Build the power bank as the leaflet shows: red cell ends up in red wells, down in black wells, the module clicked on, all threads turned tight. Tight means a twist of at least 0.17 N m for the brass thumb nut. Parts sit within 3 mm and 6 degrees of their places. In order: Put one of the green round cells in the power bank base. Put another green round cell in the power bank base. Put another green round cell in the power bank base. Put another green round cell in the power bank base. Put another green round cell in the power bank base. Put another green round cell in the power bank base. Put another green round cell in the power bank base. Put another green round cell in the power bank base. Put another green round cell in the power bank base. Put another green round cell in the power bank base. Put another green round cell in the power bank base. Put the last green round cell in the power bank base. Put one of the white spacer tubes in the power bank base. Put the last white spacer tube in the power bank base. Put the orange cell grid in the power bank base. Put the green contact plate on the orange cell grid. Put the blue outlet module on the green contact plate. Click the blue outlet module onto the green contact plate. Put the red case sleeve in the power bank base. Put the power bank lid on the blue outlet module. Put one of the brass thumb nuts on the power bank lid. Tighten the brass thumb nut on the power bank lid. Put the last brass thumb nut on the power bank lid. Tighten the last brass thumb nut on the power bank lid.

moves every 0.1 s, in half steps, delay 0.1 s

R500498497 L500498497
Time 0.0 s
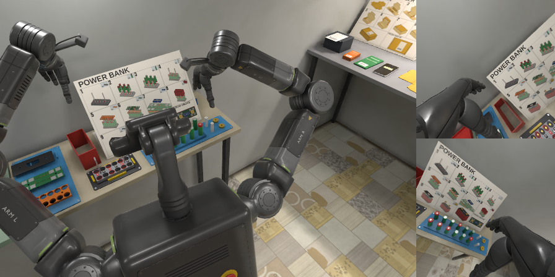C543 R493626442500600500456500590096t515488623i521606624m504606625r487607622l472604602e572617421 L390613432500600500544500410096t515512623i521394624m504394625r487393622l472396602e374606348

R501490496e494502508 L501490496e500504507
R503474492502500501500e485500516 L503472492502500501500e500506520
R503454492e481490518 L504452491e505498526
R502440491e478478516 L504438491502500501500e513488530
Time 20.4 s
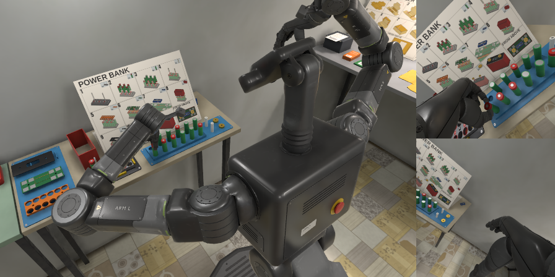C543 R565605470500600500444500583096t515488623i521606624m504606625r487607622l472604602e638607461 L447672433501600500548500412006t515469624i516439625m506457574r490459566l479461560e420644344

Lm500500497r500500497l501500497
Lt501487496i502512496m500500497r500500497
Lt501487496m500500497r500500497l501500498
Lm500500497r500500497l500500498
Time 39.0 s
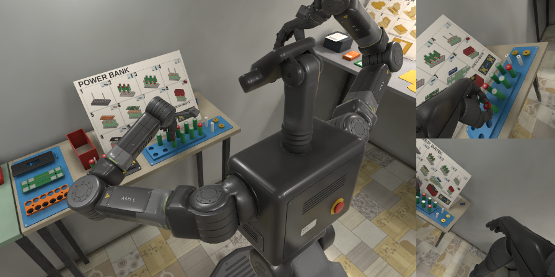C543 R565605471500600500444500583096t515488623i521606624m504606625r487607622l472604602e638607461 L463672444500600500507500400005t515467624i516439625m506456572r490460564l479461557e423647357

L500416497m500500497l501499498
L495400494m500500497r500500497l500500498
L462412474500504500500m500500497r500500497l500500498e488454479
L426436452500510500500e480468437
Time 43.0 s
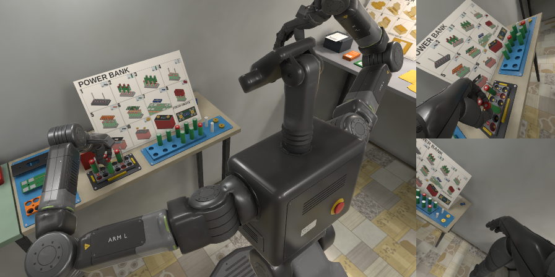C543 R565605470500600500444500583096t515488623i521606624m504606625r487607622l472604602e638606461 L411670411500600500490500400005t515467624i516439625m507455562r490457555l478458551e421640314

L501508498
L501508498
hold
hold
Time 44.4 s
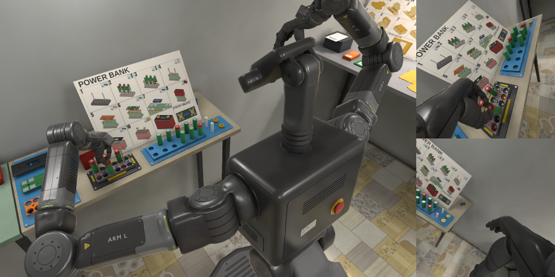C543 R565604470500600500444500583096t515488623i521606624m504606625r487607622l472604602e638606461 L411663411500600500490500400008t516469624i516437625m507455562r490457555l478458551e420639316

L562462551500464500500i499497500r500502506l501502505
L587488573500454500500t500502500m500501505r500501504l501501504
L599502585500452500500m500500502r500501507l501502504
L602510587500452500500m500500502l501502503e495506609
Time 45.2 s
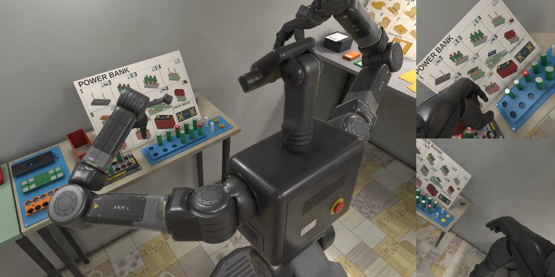C543 R565605470500600500444500583096t515488623i521606624m504606625r487607622l472604602e638606461 L444660439500600500546500411012t515472624i515434625m507457571r490460566l479462558e421641356

L602516584500450500500m500500502e560496650
L589522572500458500500m500500502e562490624
L568532556500468500500m500500502e551484588
L539544532501482498500e529498544
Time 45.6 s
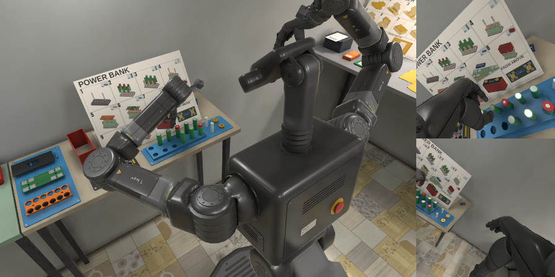C543 R565605471500600500444500583096t515488623i521606624m504606625r487607622l472604602e638607461 L463664455500600500571500429012t515472624i515434625m506457573r490460566l479461559e433639381

L514548511501492498500m500499501e510514513
L500534497
L498512496
hold
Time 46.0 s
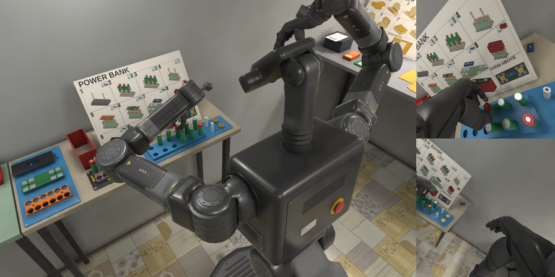C543 R565605470500600500444500583096t515488623i521606624m504606625r487607622l472604602e638606461 L466672458500600500575500434012t515472624i515434625m506456574r490460566l479461559e434641382

hold
hold
hold
hold
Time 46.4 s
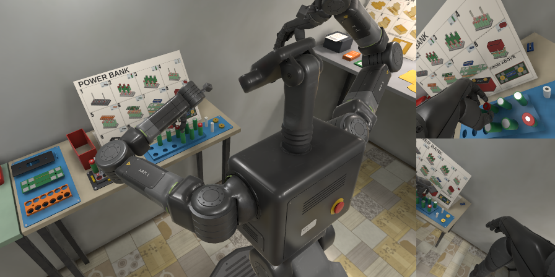C543 R565605471500600500444500583096t515488623i521606624m504606625r487607622l472604602e638607461 L466672458501600500575500433012t515472624i515434625m506456574r490460566l479461559e434641382

L496500495
hold
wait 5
Lt500497501i500503501
L498498499
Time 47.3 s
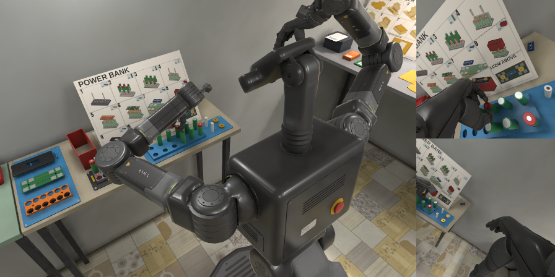C543 R565605471500600500444500583096t515488623i521606624m504606625r487607622l472604602e638607461 L466673458501600500575500433012t515472624i515434625m506456574r490460566l479461559e434641382

Lt500496500i500504500
Lt500495500i501507500
Lt500495500i501507500
Lt500499499i500502499
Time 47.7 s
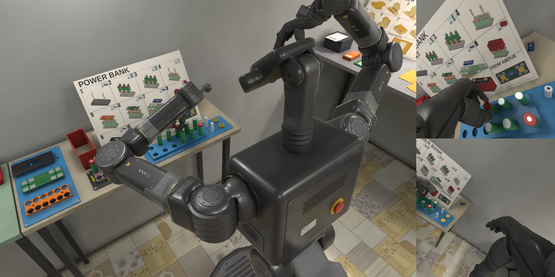C543 R565605471500600500444500583096t515488623i521606624m504606625r487607622l472604602e638607461 L466673458501600500575500433007t515469625i515437626m506456574r490460566l479461559e434641382

Lt500493497i500506497m500500499r500500499
Lt501488496i502511496m500500497r500500497l500500497
Lt501485495i502514495
Lt501486496m500500497r500500497l501500497
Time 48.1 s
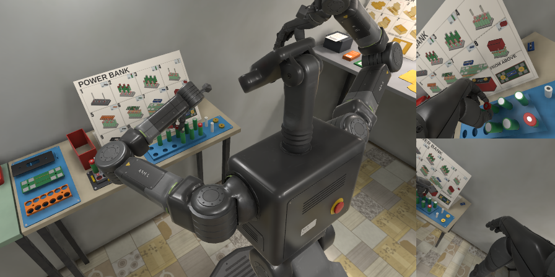C543 R565605471500600500444500583096t515488623i521606624m504606625r487607622l472604602e638607461 L466673458501600500575500433005t515467624i516439625m506456572r490460564l479461558e434641382

Lm500500497r500500497l501499498
Lm500500497l501499498
Lm500500497r500500497l500500498
Lm500500497l500500498
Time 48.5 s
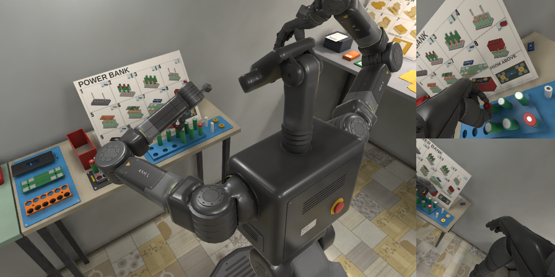C543 R565605471500600500444500583096t515488623i521606624m504606625r487607622l472604602e638607461 L466673458501600500575500433005t515467624i516440625m506456569r490460561l479460555e434641382

L500496497m500500497r500499497l500500498
L500494497
L500480497m500500497r500499498l500499498
L501458498e501472506
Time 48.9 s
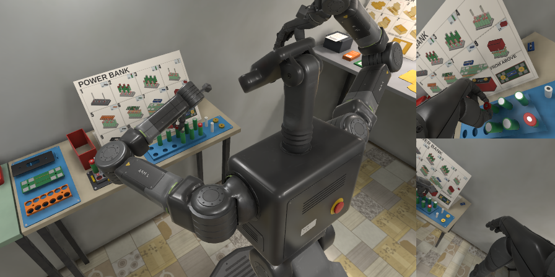C543 R565605471500600500444500583096t515488623i521606624m504606625r487607622l472604602e638607461 L466672458501600500575500433005t515467624i516440625m507456566r490459558l479460553e434641382

L501430498m500499497r499499498e498436506
L500404497e499402504
L482404481500494500500e490398483
L455424454500486500500e478408453
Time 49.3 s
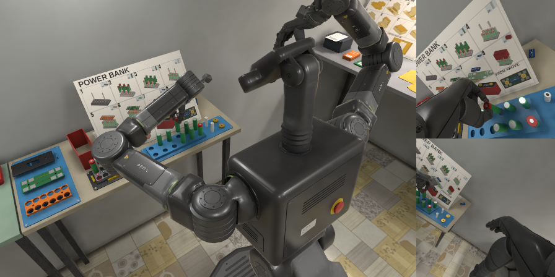C543 R565605471500600500444500583096t515488623i521606624m504606625r487607622l472604602e638606461 L466658458500600500575500434005t515467624i516440625m507455563r490458556l478459551e433625382

L428454426500478500500e462434424
L412478411500476500500e455458404
L407492407500478500500e458472396
L408496406500478500500e462490394
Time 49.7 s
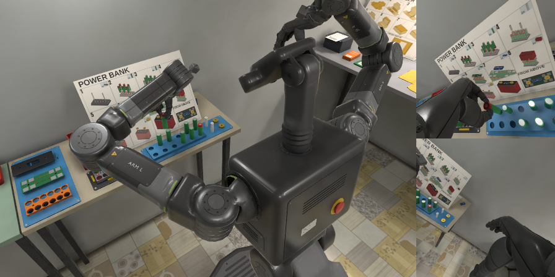C543 R565604470500600500444500583096t515488623i521606624m504606625r487607622l472604602e638606461 L451650444500600500584500445005t515467624i516440625m507455562r490458556l478459551e425615364

L408496406500478500500e470504400
L404494408500476500500e474514398
L401496415499478502500e482514404
L396494419497478500500e488512406
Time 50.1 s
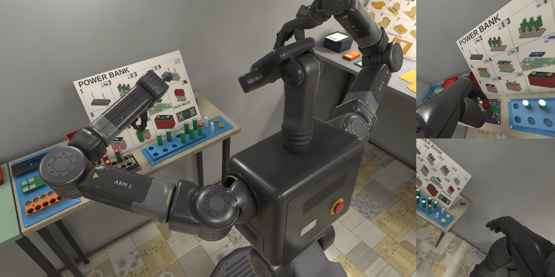C543 R565605470500600500444500583096t515488623i521606624m504606625r487607622l472604602e638607461 L433649426500600501591500459005t515467624i516440625m507455562r490458556l478459551e419617343

L393494422498478499500
L394494425500476500500
L402504431499478502500
L418520443499482502500
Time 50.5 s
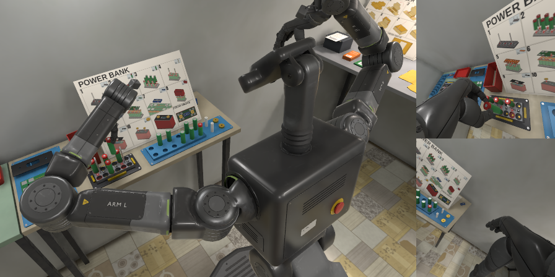C543 R565605470500600500444500583096t515488623i521606624m504606625r487607622l472604602e638607461 L411649411501600500596500473005t515467624i516440625m507455562r490458556l478459551e419620327

L444542461500488500500
L474564481
L494574495e501518486
L502570501
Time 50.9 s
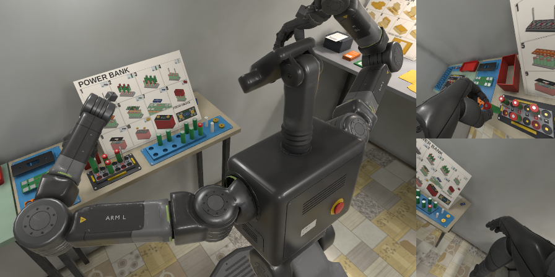C543 R565604470500600500444500583096t515488623i521606624m504606625r487607622l472604602e638607461 L402659404501600500598499480005t515467624i516440625m507455562r490458556l478459551e419624321

L503552500
L504526498
hold
L501496498
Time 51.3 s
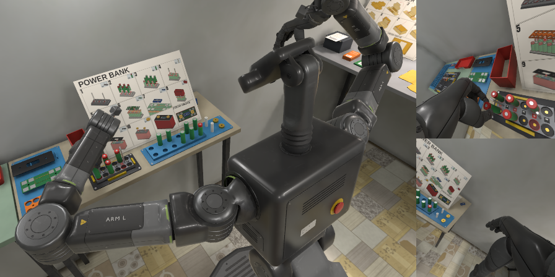C543 R565604470500600500444500583096t515488623i521606624m504606625r487607622l472604602e638607461 L402668405501600500598499480005t515467624i516440625m507455562r490458556l478459551e419626320

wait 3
L503496500
hold
hold
L502498501
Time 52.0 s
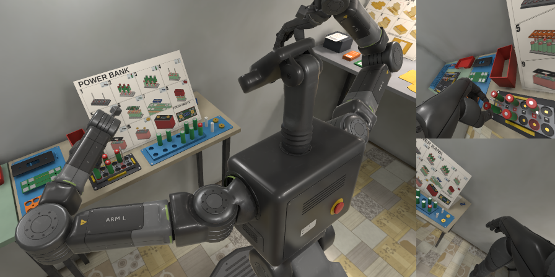C543 R565605470500600500444500583096t515488623i521606624m504606625r487607622l472604602e638607461 L402668405501600500598499480005t515467624i516440625m507455562r490458556l478459551e419626320

Lt502486496r500499500l500499500
hold
hold
hold
